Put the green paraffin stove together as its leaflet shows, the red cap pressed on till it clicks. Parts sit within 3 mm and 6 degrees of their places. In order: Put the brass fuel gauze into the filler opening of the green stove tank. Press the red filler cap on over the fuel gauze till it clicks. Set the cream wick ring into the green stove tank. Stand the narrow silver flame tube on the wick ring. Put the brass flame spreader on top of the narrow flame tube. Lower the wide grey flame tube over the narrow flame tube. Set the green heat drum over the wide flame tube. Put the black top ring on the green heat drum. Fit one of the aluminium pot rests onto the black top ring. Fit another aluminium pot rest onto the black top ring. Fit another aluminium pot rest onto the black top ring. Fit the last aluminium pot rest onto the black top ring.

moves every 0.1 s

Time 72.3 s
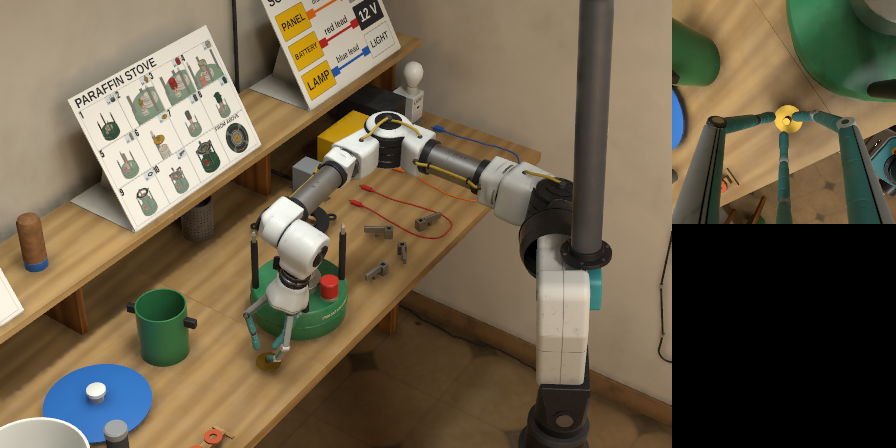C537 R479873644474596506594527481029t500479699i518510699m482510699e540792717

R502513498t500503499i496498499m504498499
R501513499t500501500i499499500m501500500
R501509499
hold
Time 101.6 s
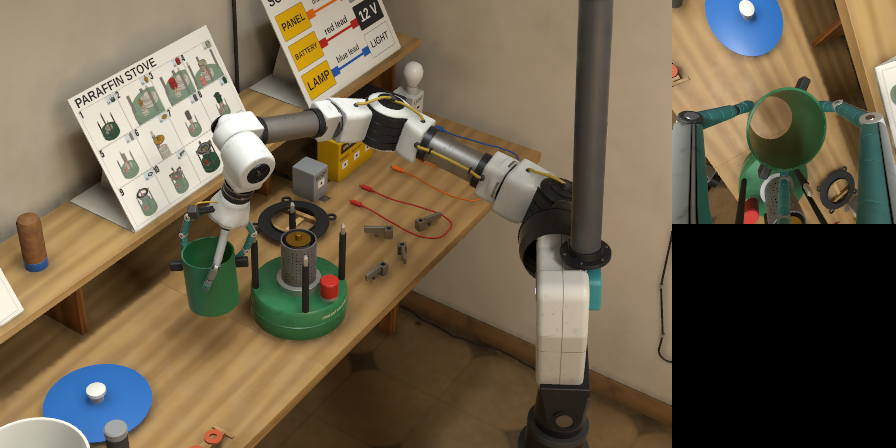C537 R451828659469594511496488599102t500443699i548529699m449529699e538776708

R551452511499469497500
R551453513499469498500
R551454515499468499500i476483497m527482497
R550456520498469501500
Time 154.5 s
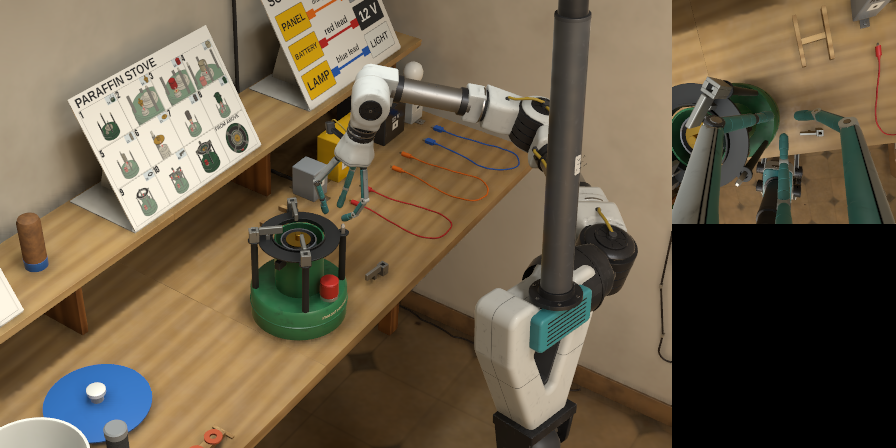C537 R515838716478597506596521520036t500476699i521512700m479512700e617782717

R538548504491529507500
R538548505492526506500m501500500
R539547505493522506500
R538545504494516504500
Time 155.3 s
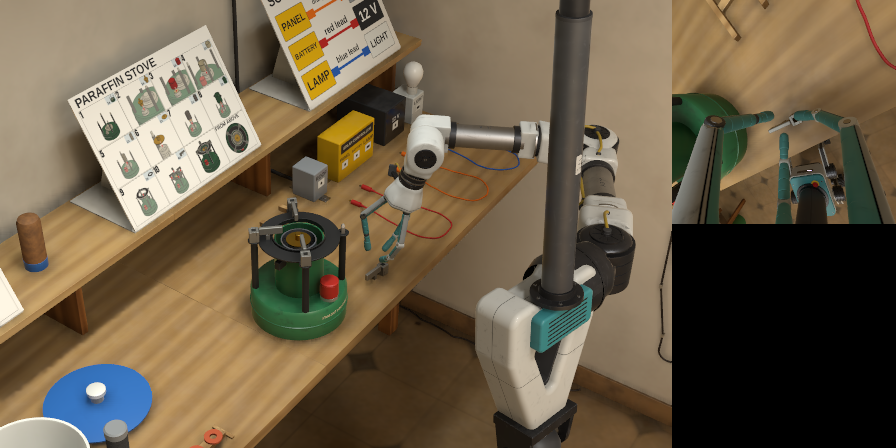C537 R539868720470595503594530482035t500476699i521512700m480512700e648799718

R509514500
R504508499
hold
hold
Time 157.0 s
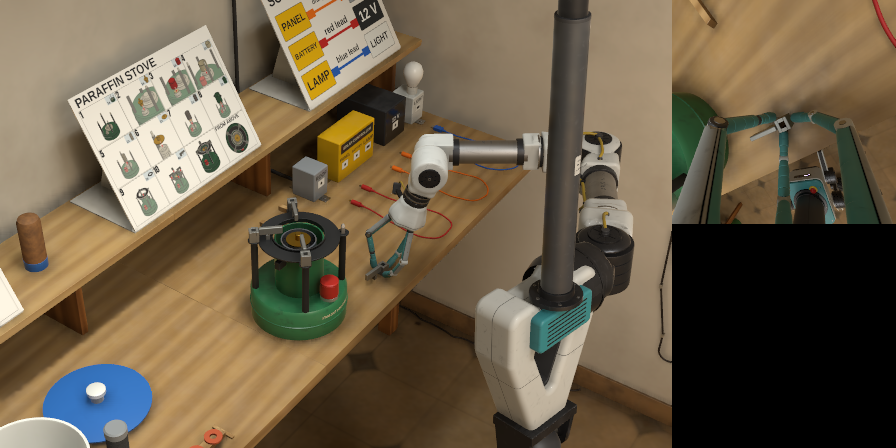C537 R541879720471596504594530482024t500480699i515509700m484509700e651802718

Rt500499500i495497500m501500500
Rt500502499i496498498m504498498
Rt500507498i492496497m509494497
Rt500512497i490494496m513491495
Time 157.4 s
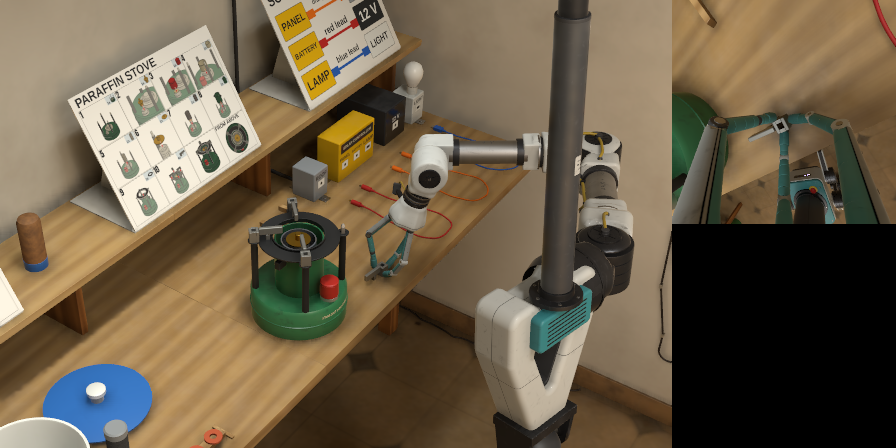C537 R541879720471596504594529482019t500481699i511507699m486508699e651802718

Rt500511497i490494496m513490495
R500497499
R500489499i490495496
R500480499m512489495
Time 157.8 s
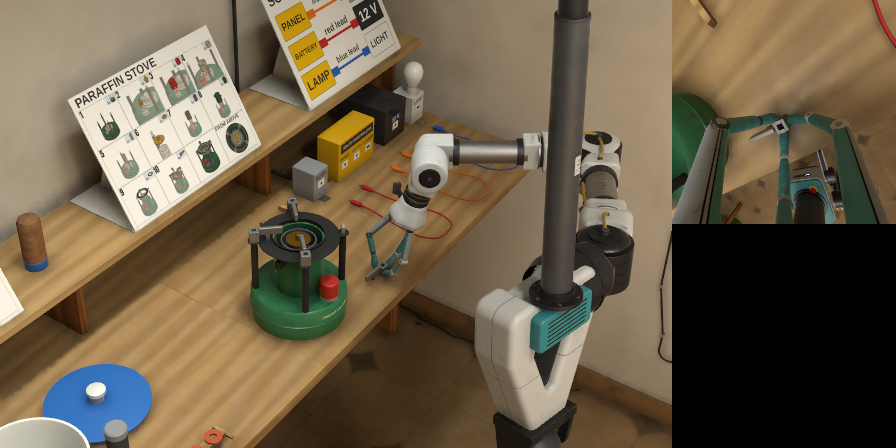C537 R541879720471596504594529482017t500483699i510506699m487508699e651802718

R500477499
R500481498
R499488498
hold
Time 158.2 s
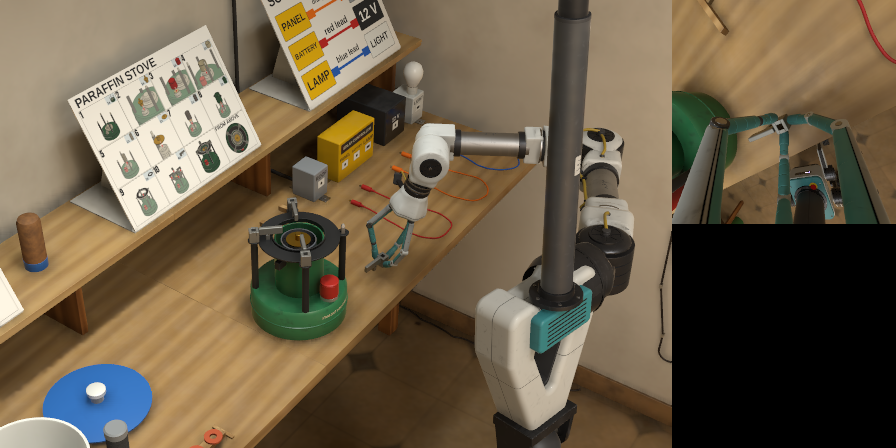C537 R541872720471595504594530482017t500483699i510506698m487508699e651800718

hold
R500498499i491495497m512488495
hold
hold
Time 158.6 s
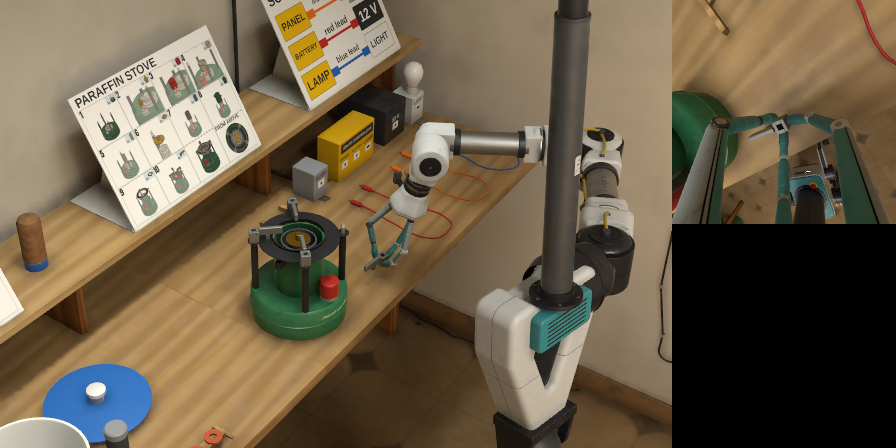C537 R541872720471596504594529482017t500483699i510506698m486507699e651800718

hold
R497489496499503500500
R494478492499505500500i493496497m513488494
R489462487498510500500
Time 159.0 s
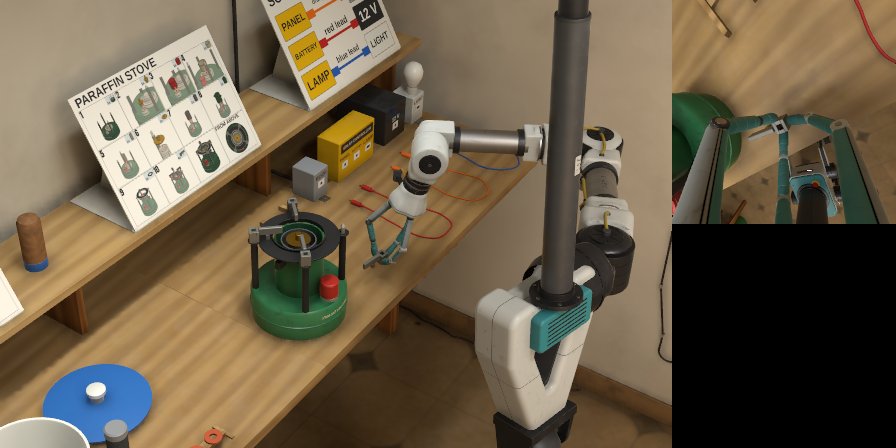C537 R540869719471596504593529479017t500483699i510506698m486507699e650799718

R486451483497514499500
R484443481496519499500e476474502
R483439479496522498500t500511497
R483437478495524499500
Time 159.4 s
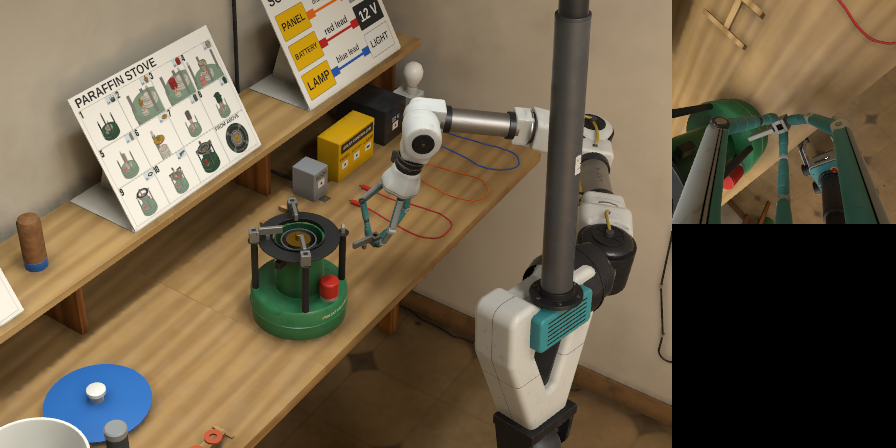C537 R535851713473596506587527459017t500483699i510506698m486507699e643791719

R482438476495524499500
R481440474495524499500i494496498m512488494
R478443471496522499500
R474451466497518499500
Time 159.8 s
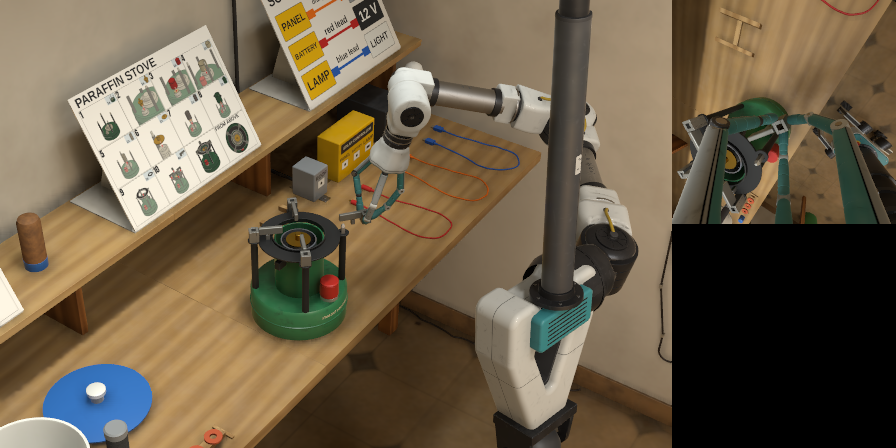C537 R530833706475597507574523437017t500483699i510506698m486507699e631780718

R470463463498514500500e460472491
R471479465499508500500e465482492
R476491471e472488493
R486501481t499510496i495497498e485498497
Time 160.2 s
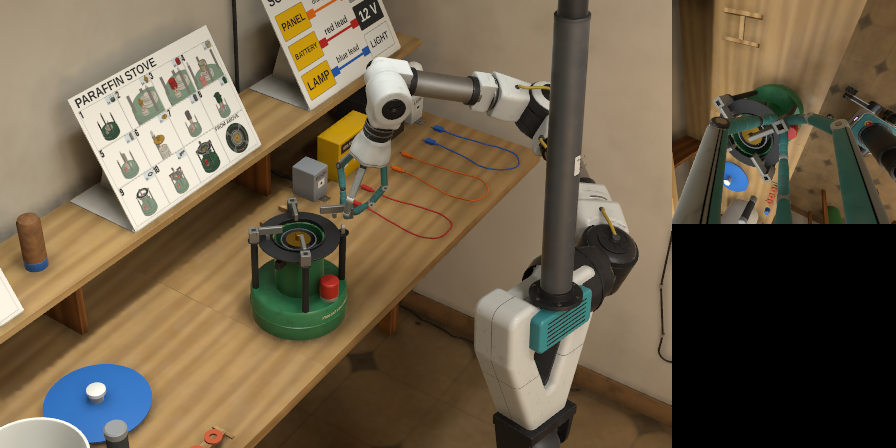C537 R519821693477597509563522425017t500483699i510506699m486507699e617772715

R494504491e495504500
R499504497e500504501
Re501503501
hold
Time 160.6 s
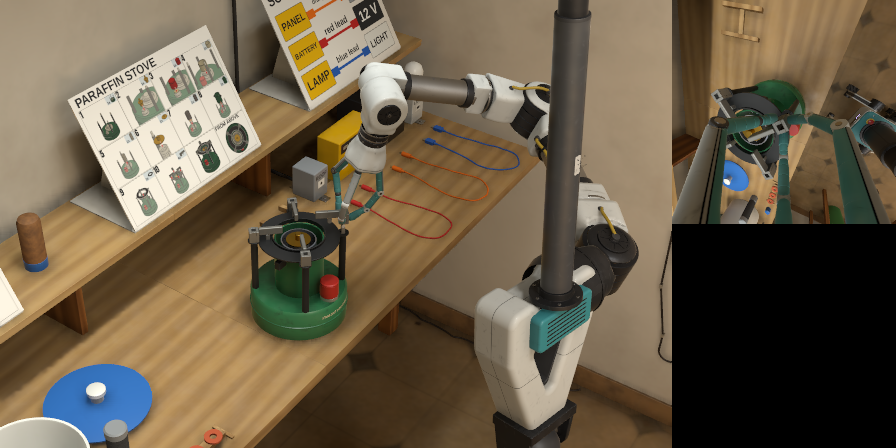C537 R518822692477597508563522425017t500483698i510506699m486507699e616772715

hold
hold
R500498497504500500500
R499499496507500500500
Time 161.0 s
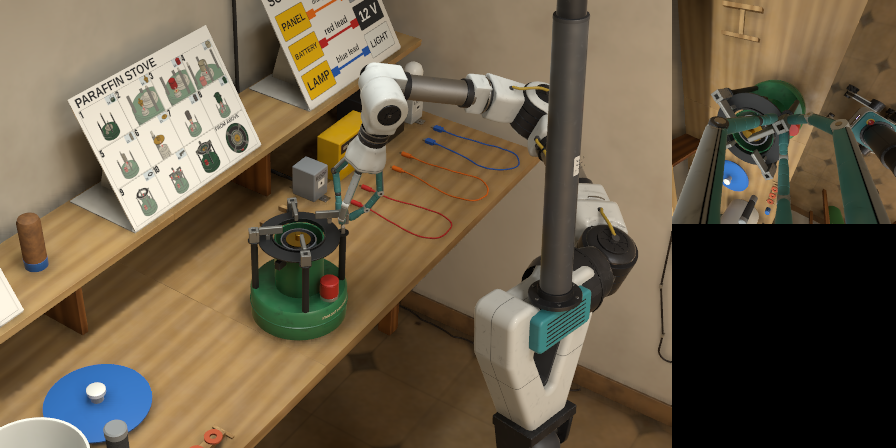C537 R518822692477597509563522425017t500483698i510506699m486507699e615772715

R499499495511500500500
R499499495513500499500
R500499496513500499500
R500499496512500499500
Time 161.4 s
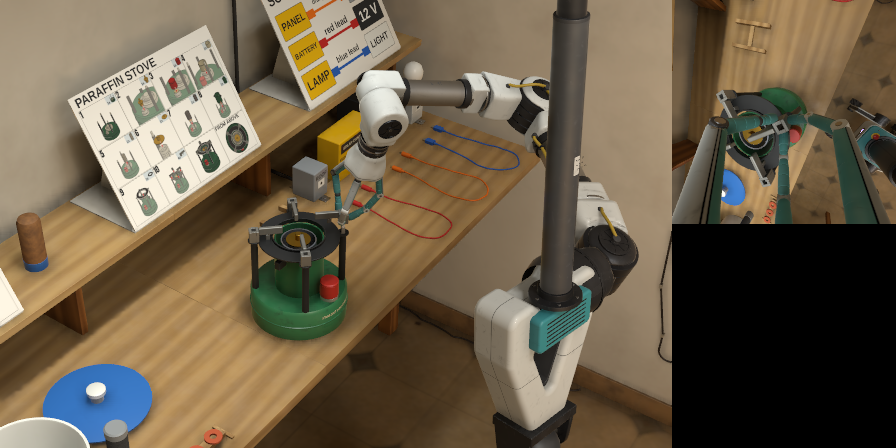C537 R517822692477595523563532429017t500483698i510506699m486507699e612768713

hold
hold
hold
hold
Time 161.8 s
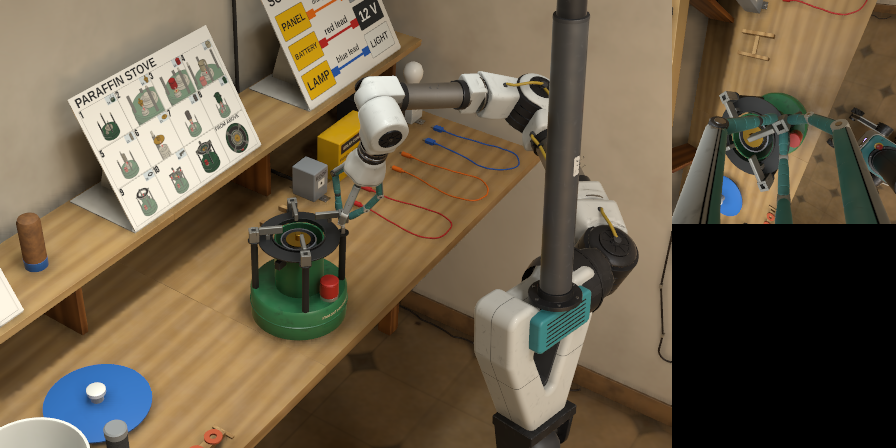C537 R517822692478593529563536432017t500483698i510506699m486507699e611766712

hold
R500499499496500500500
R500499500492500500500
R499499502487499499500
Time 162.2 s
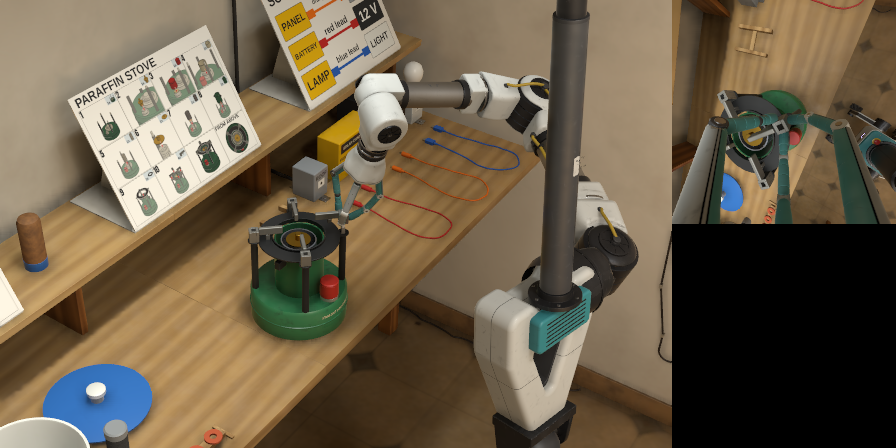C537 R517822691478594525563533430017t500483698i510506699m486507699e612767712

R499498502484499499500
R500498502484498499500
R500499501486499499500
R500499500491499500500
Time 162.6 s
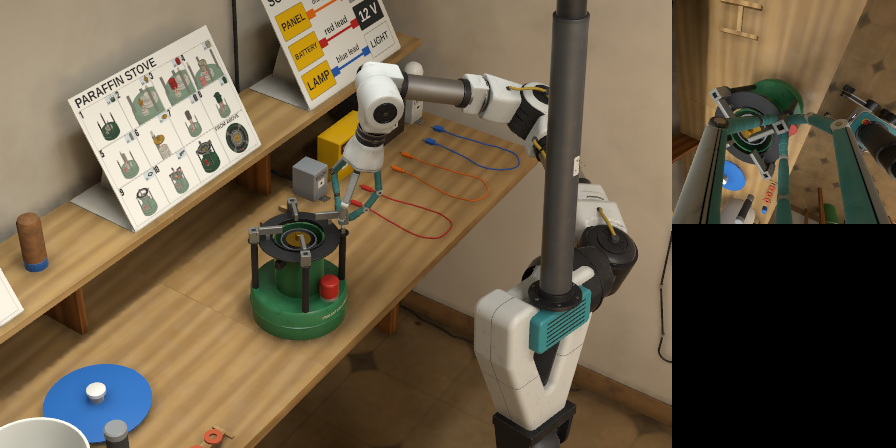C537 R517823691479598507565519426017t500483698i510506699m486507699e614773715

hold
Rt499510498i496497499m513488494
hold
hold
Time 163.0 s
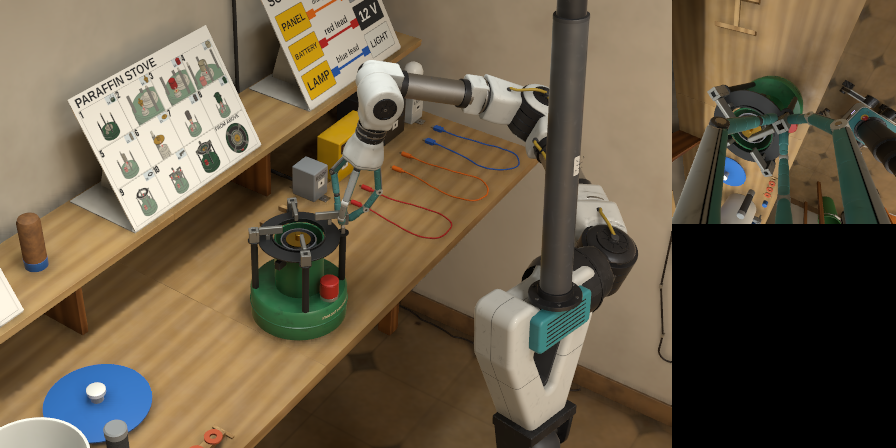C537 R517823691479598503565516426017t500482699i511506699m487507699e615774715

Rt499510497i495497498m513487493
hold
R500500498501500499500
R500502497502500499500
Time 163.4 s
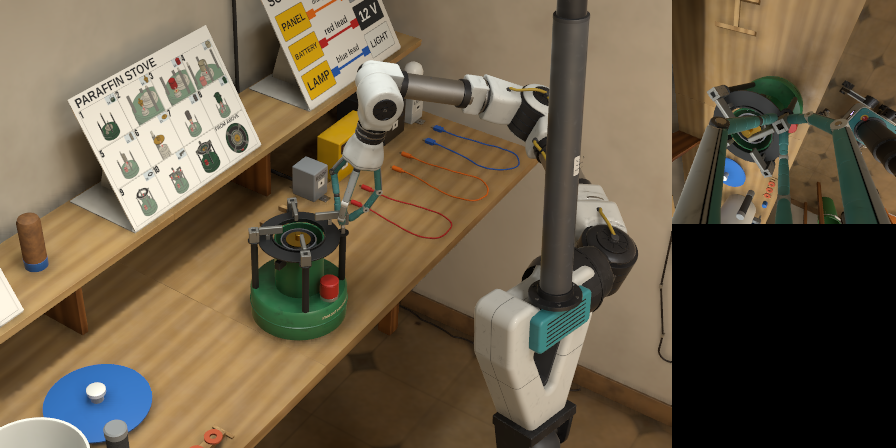C537 R517823691479598503565516426017t500482699i511506699m487507699e614774715

R500506497503500499500
R501509497
R501511498
R500512499
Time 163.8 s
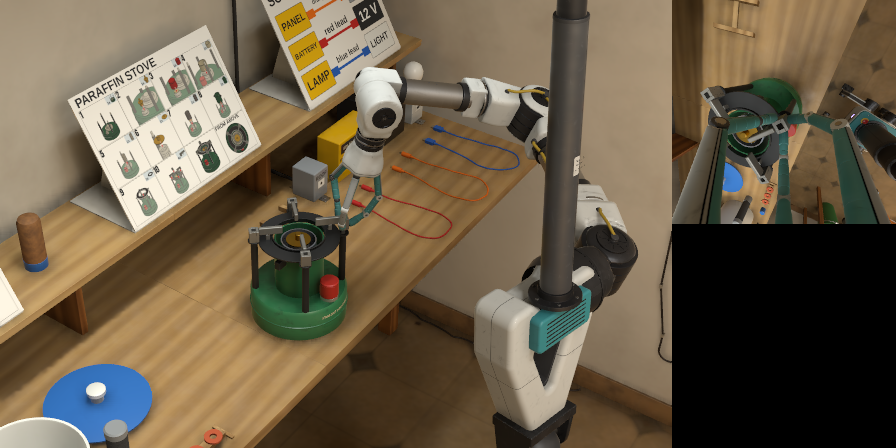C537 R518826691480598506565518426017t500482699i511506699m487507699e614774715

R500510498
R500506498
hold
Rt499510497m512488494
hold
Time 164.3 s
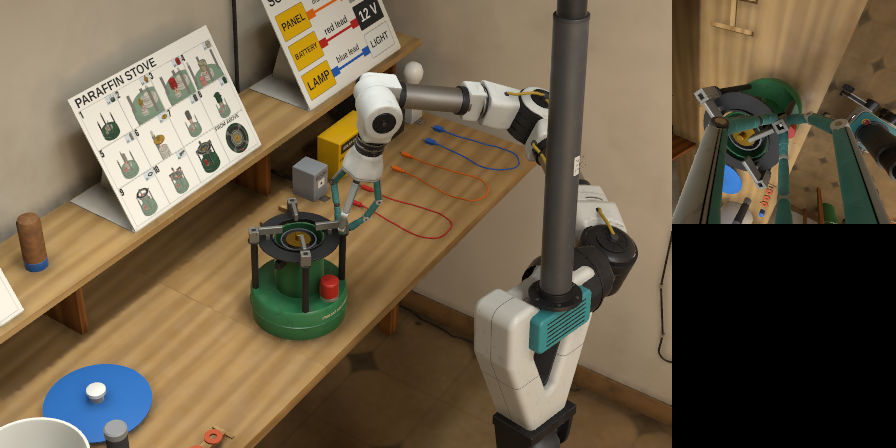C537 R518829691480598506565518426017t500482699i511506699m487507699e614776715

hold
Rt500505498i498499499m506494497
Rt500499500i500500501m501500500
Ri501500500m499500500
Rt500499500i501501500m499500500
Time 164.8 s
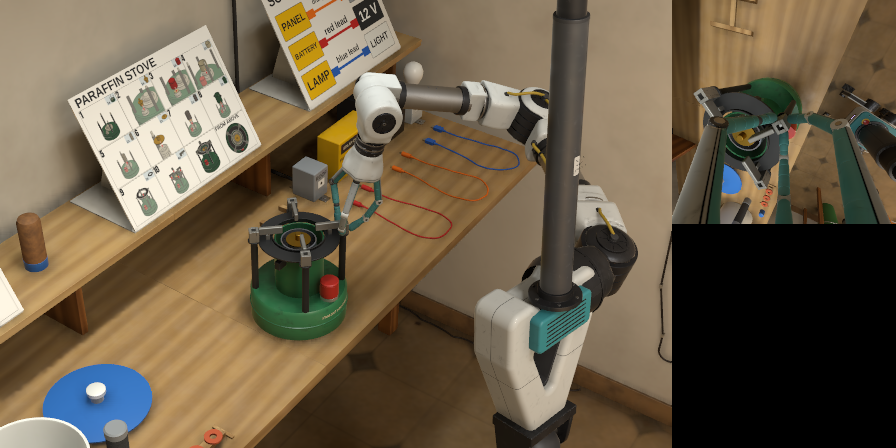C537 R518829691480598506565518426019t500481699i511506699m486508699e614776715

Rt500498500i502501500m498500500
Rt500497500i503502500m498501500
Rt500494500i508505500m494504500
Rt500496500i508505500
Rt500499500
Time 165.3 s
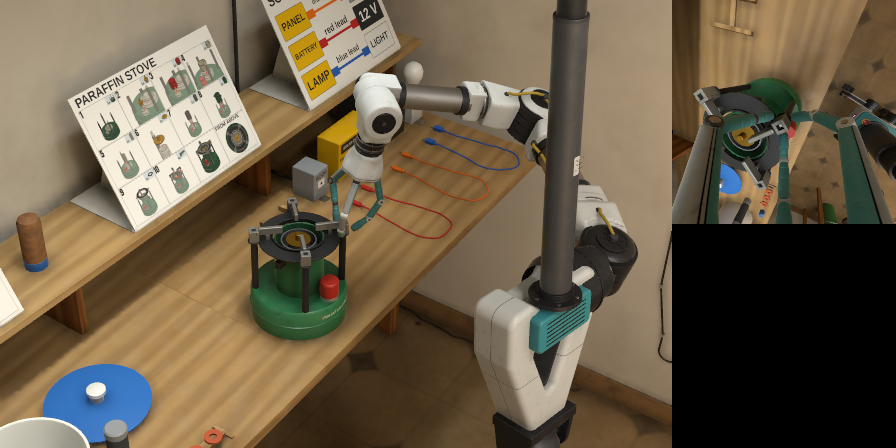C537 R518829691480598506565518426031t500475699i517510699m481511699e614776715

hold
R500493499
R500483499
R505475492500500501500t500497500i503502500m497501500
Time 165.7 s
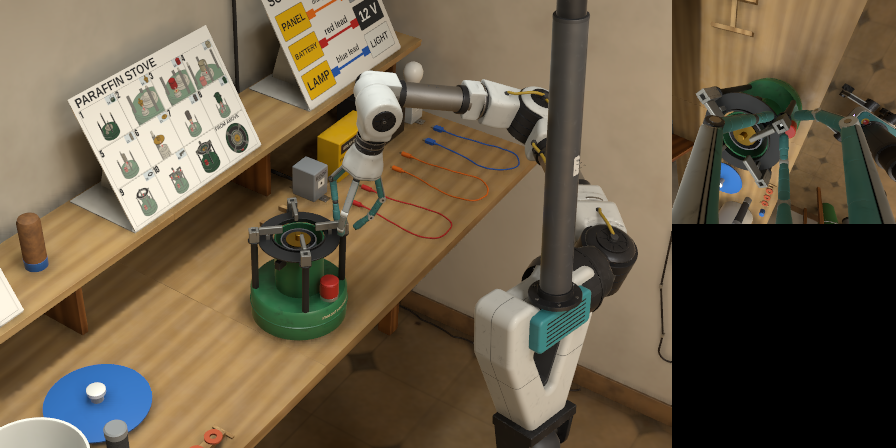C537 R518827691480598506565518426036t500476699i521512699m479512699e614775715

R514472481501500502500
R525472468503500503500t500494500i505503500m495503500
R534471459504500503500t500493500i506503500m494504500
R538470455504500504500e522480497
